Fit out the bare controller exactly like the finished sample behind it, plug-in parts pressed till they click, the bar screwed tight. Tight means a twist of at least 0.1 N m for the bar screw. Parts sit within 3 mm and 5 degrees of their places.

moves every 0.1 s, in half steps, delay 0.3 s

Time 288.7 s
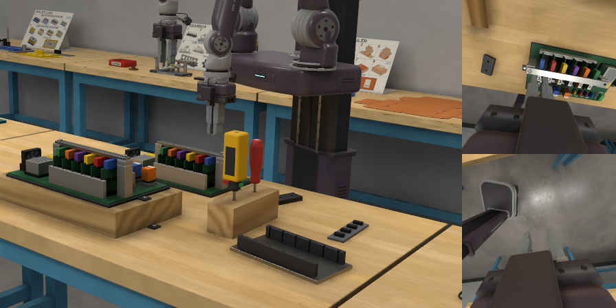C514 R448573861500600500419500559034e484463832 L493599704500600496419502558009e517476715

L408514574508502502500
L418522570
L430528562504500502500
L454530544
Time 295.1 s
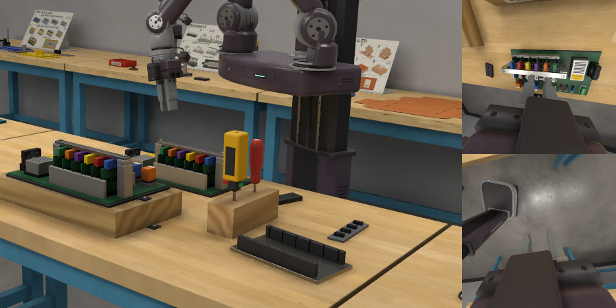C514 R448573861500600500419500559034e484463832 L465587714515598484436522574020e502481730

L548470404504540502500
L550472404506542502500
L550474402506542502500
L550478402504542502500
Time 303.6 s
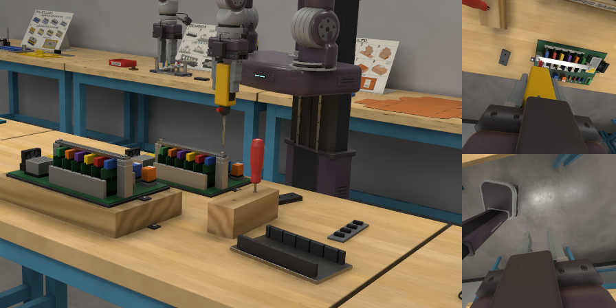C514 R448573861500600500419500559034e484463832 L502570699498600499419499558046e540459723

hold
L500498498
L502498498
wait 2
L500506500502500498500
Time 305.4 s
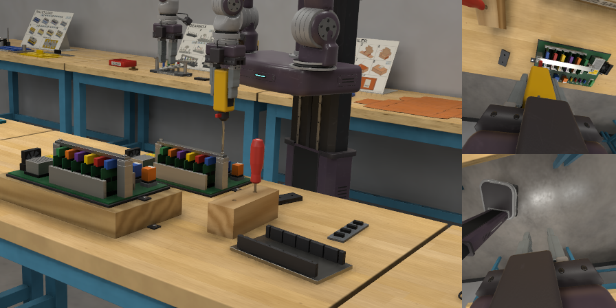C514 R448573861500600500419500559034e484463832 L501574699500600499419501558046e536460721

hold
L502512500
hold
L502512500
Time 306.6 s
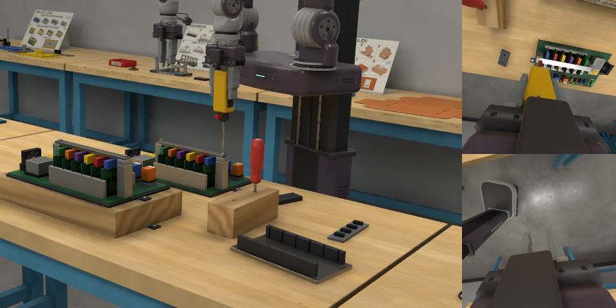C514 R448573861500600500419500559034e484464832 L501575699501600499419501559046e535461721

L502512500
hold
hold
L502512500
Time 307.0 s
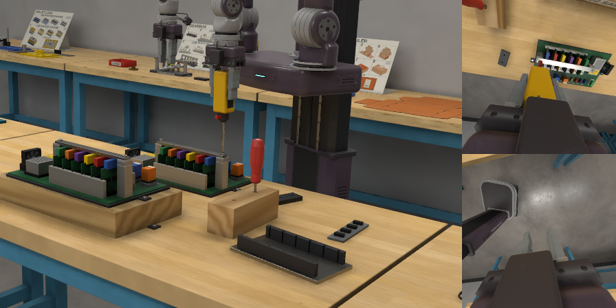C514 R448573861500600500419500559034e484464832 L501575699501600499419501559046e535461720

hold
hold
hold
hold
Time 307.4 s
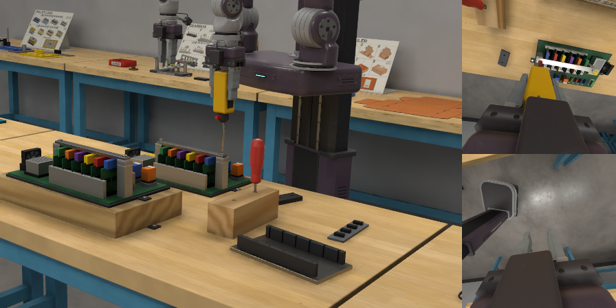C514 R448573861500600500419500559034e484464832 L501575699501600499419501558046e535461720

hold
hold
hold
hold
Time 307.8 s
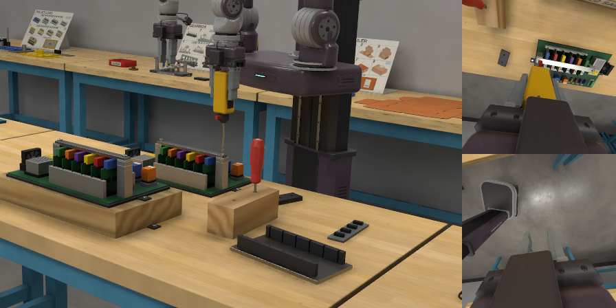C514 R448573861500600500419500559034e484464832 L501575699501600499419501558046e535461720

hold
hold
hold
hold
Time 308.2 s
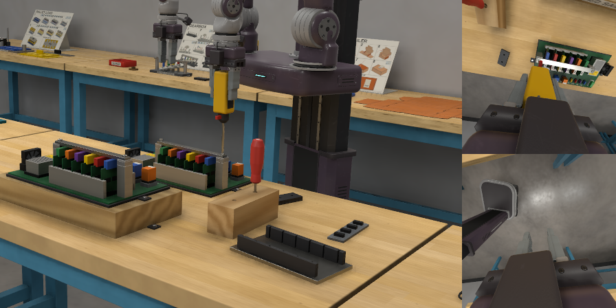C514 R448573861500600500419500559034e484463832 L501575699501600499418501557046e535461720

hold
L502506500502502500500
L502502500500500500500
L502498500
L502492500
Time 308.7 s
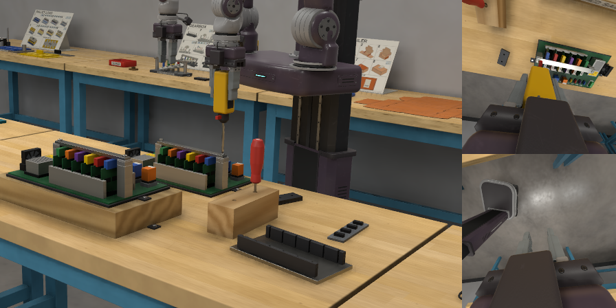C514 R448573861500600500419500559034e484463832 L501575699500600499418501557046e535461720

L502480500
L498466504
L480450518
L460456534
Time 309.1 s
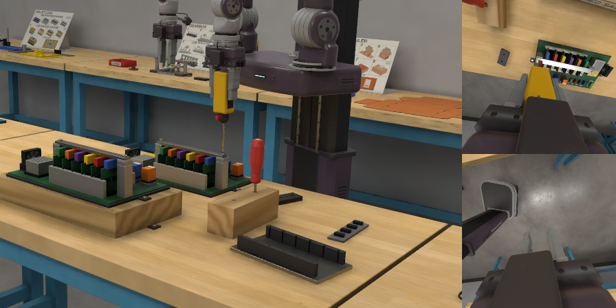C514 R448573861500600500419500559034e484464832 L501575699501600499417501556046e535461721

L436470548
L422486558502502502500
L414498562
L416506562
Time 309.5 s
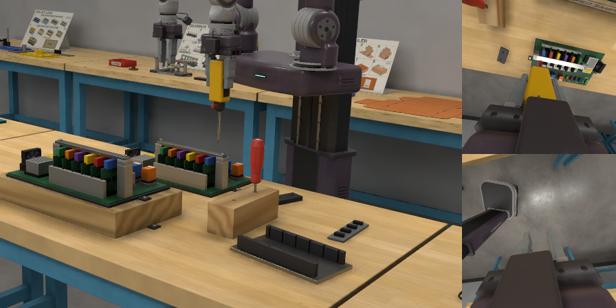C514 R448572861500600500419500559034e484463832 L496567703501600498418502557046e538458724

L418510562
L418510562502502502500
L424512558
L434512550502502504500
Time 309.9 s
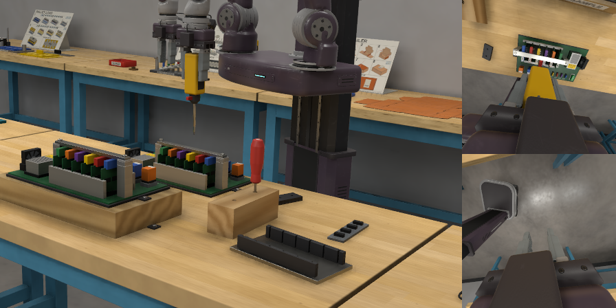C514 R448573861500600500419500559034e484463832 L478566715501600498418502557046e527461728

L452510536
L470506524
L488500512
hold
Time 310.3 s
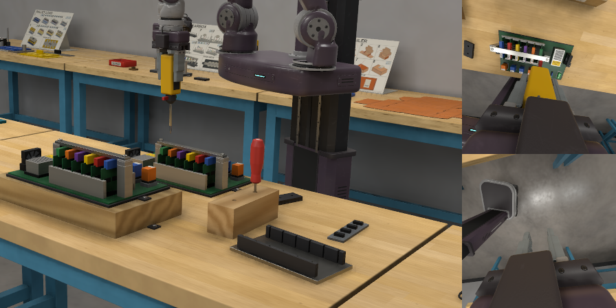C514 R448573861500600500419500559034e484463832 L461569728501600499419501558046e515468732

hold
hold
hold
hold
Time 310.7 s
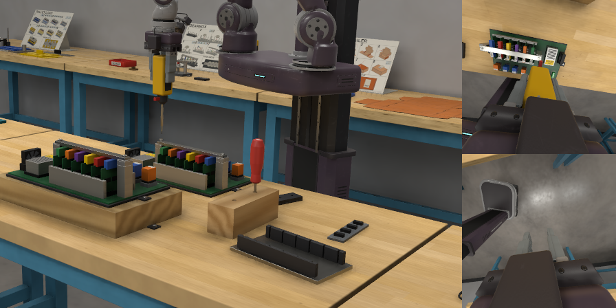C514 R448573861500600500419500559034e484463832 L457570731500600499419500559046e512470734

hold
L504496498
hold
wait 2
L502502498502500500500
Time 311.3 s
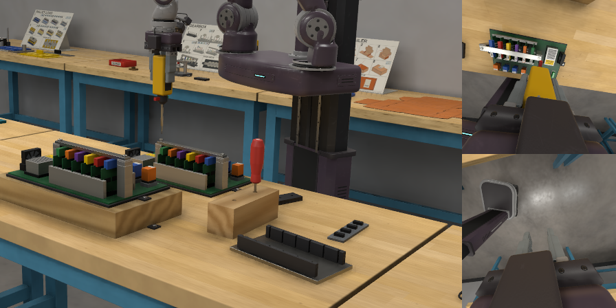C514 R448573861500600500419500559034e484463832 L457570731499600499419500559046e512470734

L500506496502500498500
L500508496
L500508498
L504508498
L504506500
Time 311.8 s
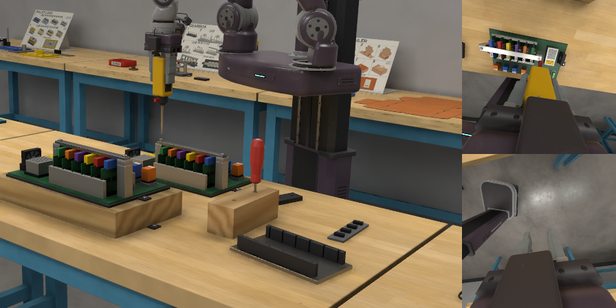C514 R448573861500600500419500559034e484463832 L457571730500600500419500559046e511470733

L504506500
L504506500
L504506500
L504506500502500500500
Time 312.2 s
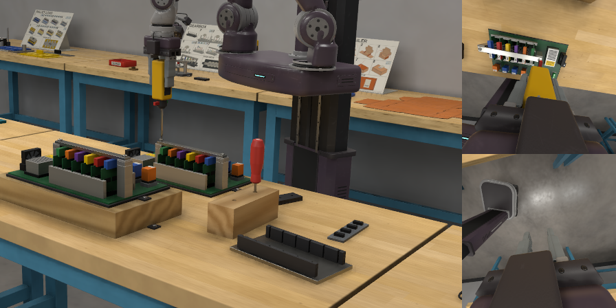C514 R448573861500600500419500559034e484463832 L457574730500600500419500559046e510472733

L504508500
L504510500
hold
L502512500
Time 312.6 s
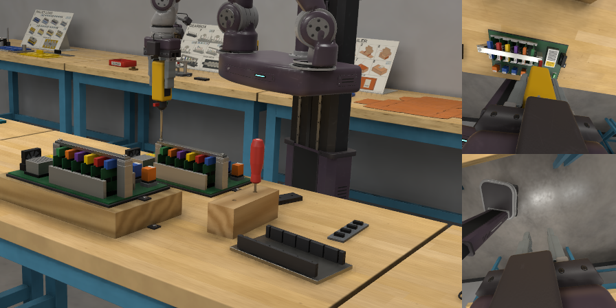C514 R448573861500600500419500559034e484463832 L457574730500600500419500559046e510472733

hold
hold
L504512500
hold
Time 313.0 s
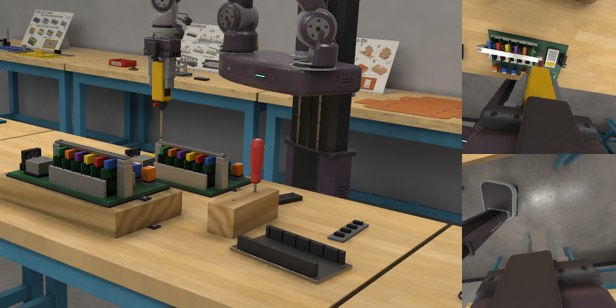C514 R448573861500600500419500559034e484464832 L457574730500600499419500559046e509472733

hold
L504512500
hold
L504512500
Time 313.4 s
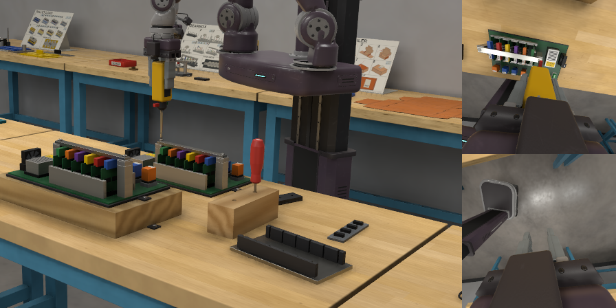C514 R448573861500600500419500559034e484464832 L457575730500600499419501559046e509472733

hold
hold
L504512500
hold
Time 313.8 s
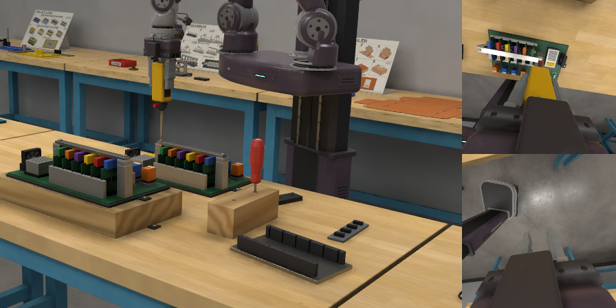C514 R448573861500600500419500559034e484464832 L457575730500600499419501559046e509472733

hold
L502512500
hold
L504512500
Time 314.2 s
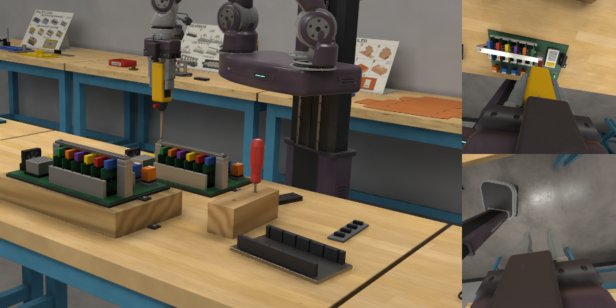C514 R448573861500600500419500559034e484464832 L457575730500600499419501559046e509472733

L504512500
hold
hold
hold
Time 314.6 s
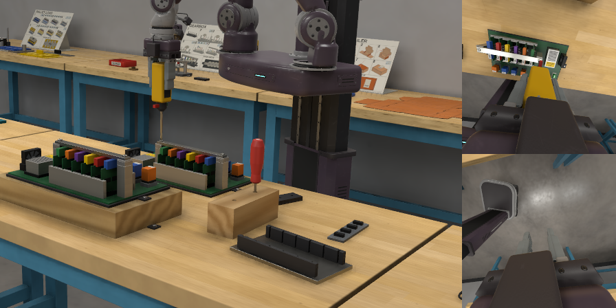C514 R448573861500600500419500559034e484464832 L457575730500600499418501558046e509473733

hold
hold
hold
hold
hold
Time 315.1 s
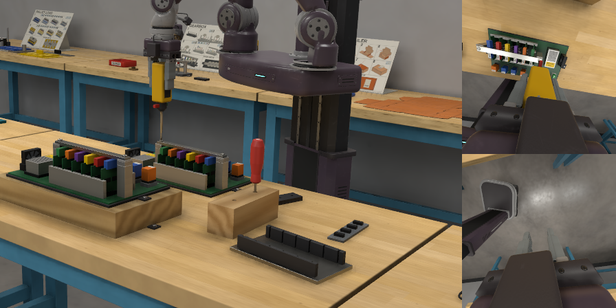C514 R448573861500600500419500559034e484463832 L457575730500600499418501557046e509472733

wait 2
L504508500502502500500
L504502500500500500500
L504498498
L502492498
L504478498
L506458496500502500500
L516436476500510500500
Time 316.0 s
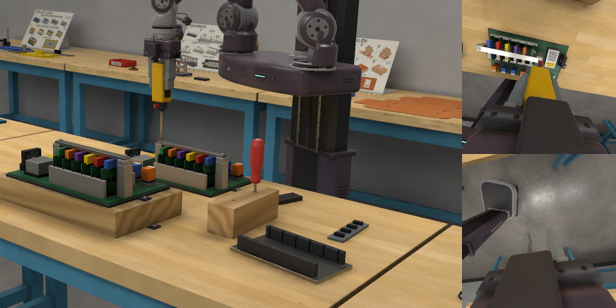C514 R448573861500600500419500559034e484464832 L457575730500600499418501557046e509472733

L528436454500520500500
L538450428500530500500
L548468408500538500500
L552482400500542498500
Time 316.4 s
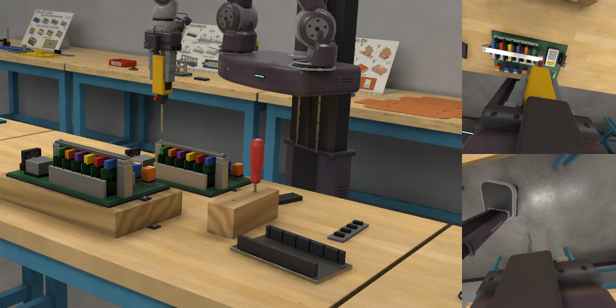C514 R448573861500600500419500559034e484463832 L458568728500600499420500560046e514468732

L554492398498544498500
L554500398498544500500
L554504400498542500500
L554506400498542498500
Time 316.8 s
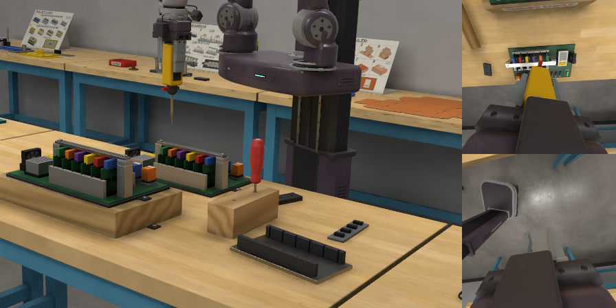C514 R448573861500600500419500559034e484463832 L466561713499600501435499576046e522463725

L554510398498544498500
L554512400498544500500
L554512398498544500500
L554514400498542498500
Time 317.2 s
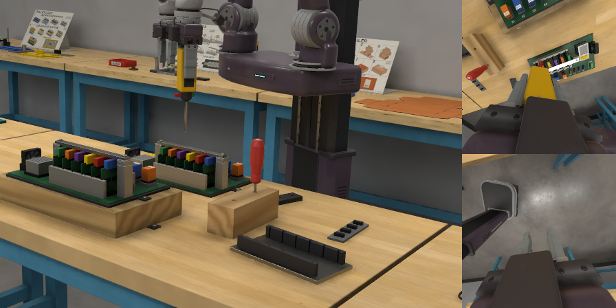C514 R448573861500600500419500559034e484464832 L478561689499600501467499594046e527463717

L554516400498542500500
L552518402498542500500
L554518400498544500500
L554518400498544500500
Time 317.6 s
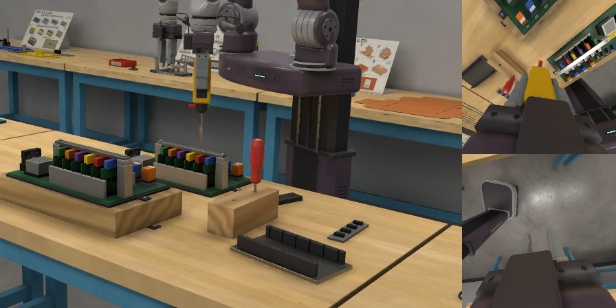C514 R448573861500600500419500559034e484464832 L489564668500600501499499600046e529466706

L552520404496542500500
L548518410496538500500
L544516420498534498500
L534512442498526498500
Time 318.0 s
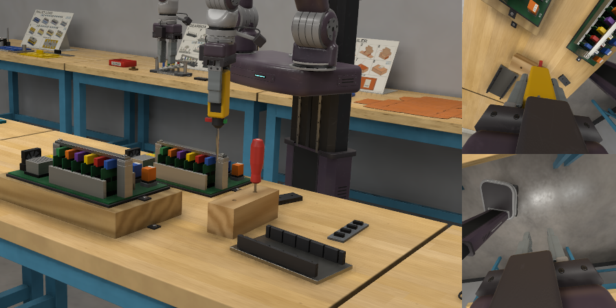C514 R448573861500600500419500559034e484464832 L500569646499600502531498595046e532472693

L522506464498516500500
L510500484498508500500
hold
hold
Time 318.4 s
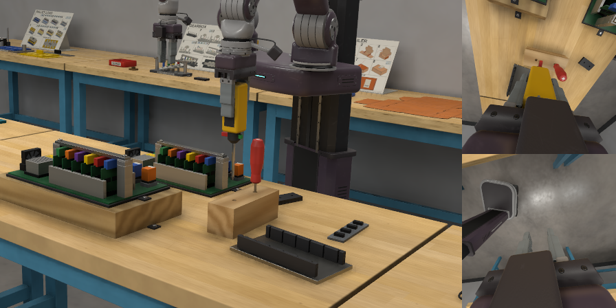C514 R448573860500600500419500559034e484464832 L509573630500600501553499584046e534479683

hold
hold
hold
hold
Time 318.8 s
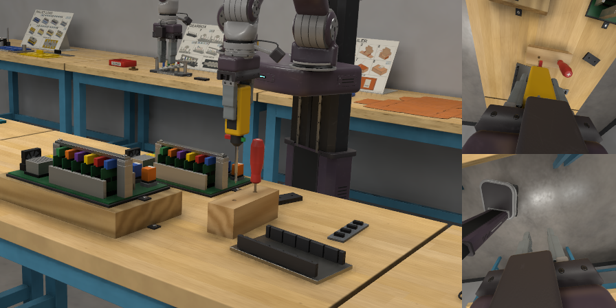C514 R448573861500600500419500559034e484463832 L510573627500600501556499583046e534480681

hold
L502496504
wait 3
L504504500500500502500
L504514500
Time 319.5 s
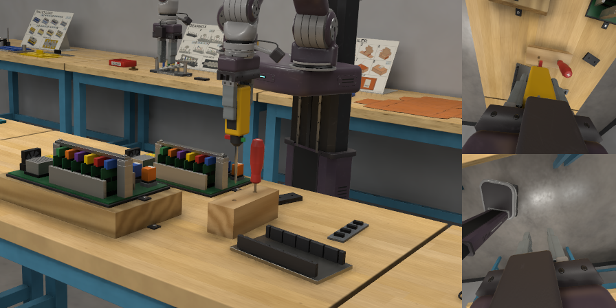C514 R448573860500600500419500559034e484463832 L510573628500600501556499583046e534480681

L504524500502500502500
L504528500
L504524500
L504518502
L502514502
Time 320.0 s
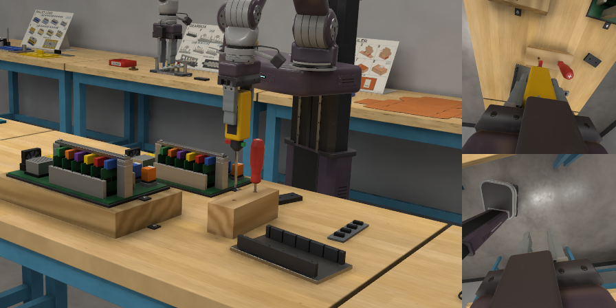C514 R448573860500600500419500559034e484463832 L511576627500600501556499583046e534482680

L502512502
L502512502
L502514502
L502520502
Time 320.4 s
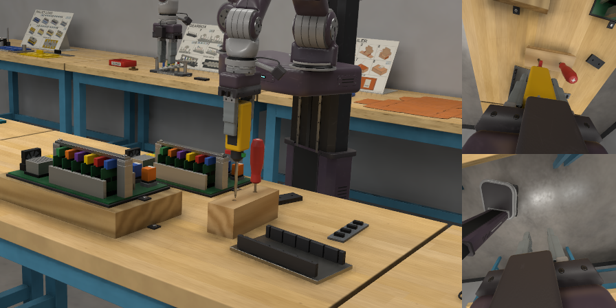C514 R448573860500600500419500559034e484463832 L511582627499600502556499583046e534484678

L502524502
L502528502
L502532502
L502534502
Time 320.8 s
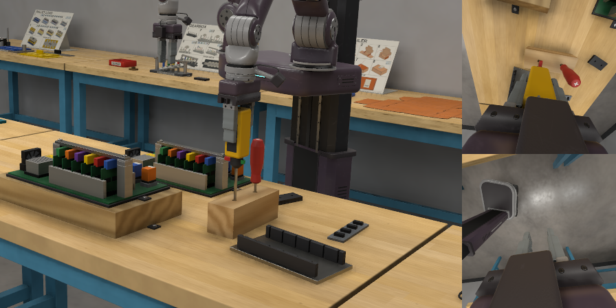C514 R448573860500600500419500559034e484463832 L511587627499600502556499583046e533487677

L502530502
L502522502
L502514502
L504508502
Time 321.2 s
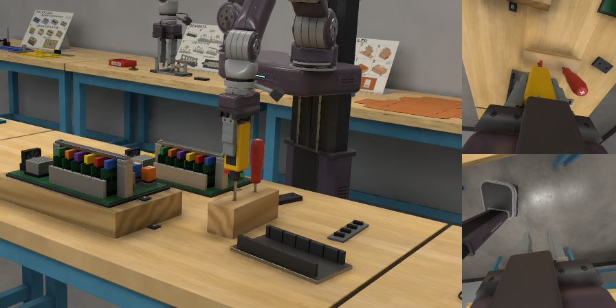C514 R448573860500600500419500559034e484463832 L511593627499600502556499583046e532491675

L504504502
hold
L502498502
hold
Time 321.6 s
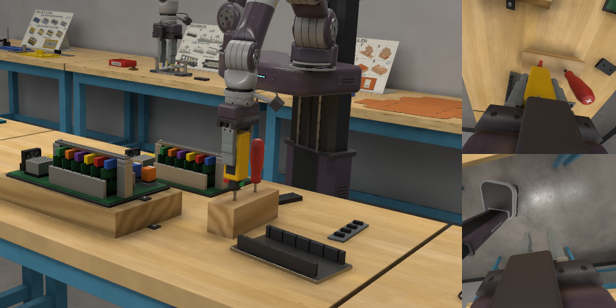C514 R448573860500600500419500559034e484463832 L511599627499600502556499583046e532494673

hold
L502498502500500500516
hold
hold
hold
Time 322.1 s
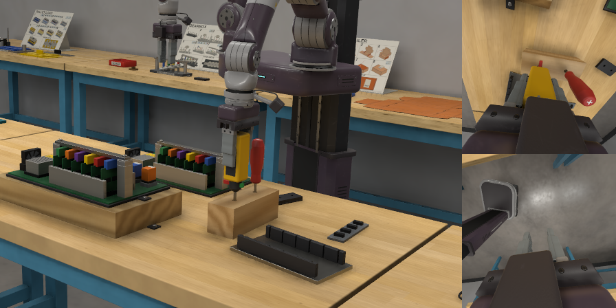C514 R448573860500600500419500559034e484463832 L511599627499600501556500583046e532494673

hold
hold
L502482502
L502462502
L502434502
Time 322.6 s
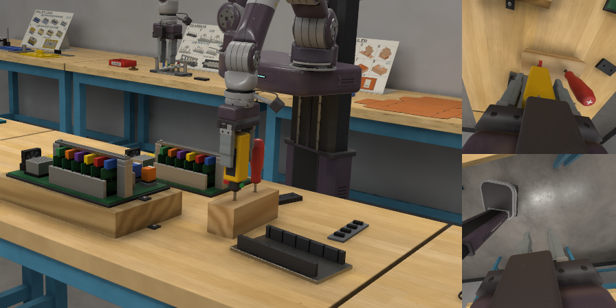C514 R448573861500600500419500559034e484464832 L511599627499600501556499583062e532494673

L504412504
L514402524
L524404548500500498500
L532422566
